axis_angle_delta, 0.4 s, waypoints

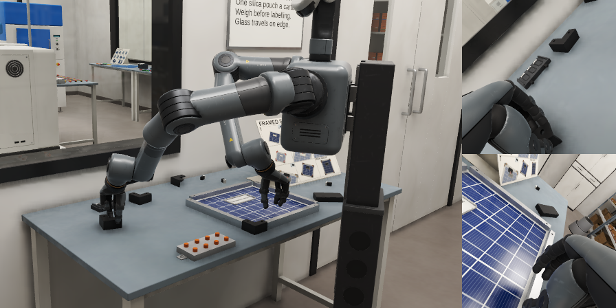R 176 -82 75, 1 -1 -100, -55 -84 0, 39, tips 17 19 124, 26 75 125, 6 74 125, -13 40 66. L 638 132 35, 0 0 -100, -72 69 0, 18, tips 16 -27 124, 25 -61 125, 6 -62 124, -13 -41 64. Base. Camera -92 1442 620, 26 -94 -24, -96 -27 4

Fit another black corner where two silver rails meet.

right position: 0.0 0.0 0.0; gripper: 3.9; thumb: 0.0 0.0 0.0; index: 0.0 0.0 0.0; middle: 0.0 0.0 0.0; ring: 0.0 0.0 0.0
left position: -0.3 -0.4 1.0; rotation: 0.00 0.01 -1.00 0.5; gripper: 0.3; thumb: 0.2 -1.6 -0.5; index: -0.1 1.1 -0.4; middle: 0.0 0.7 -0.3; ring: 0.0 0.0 -0.4
base: 0.0 0.0 0.0
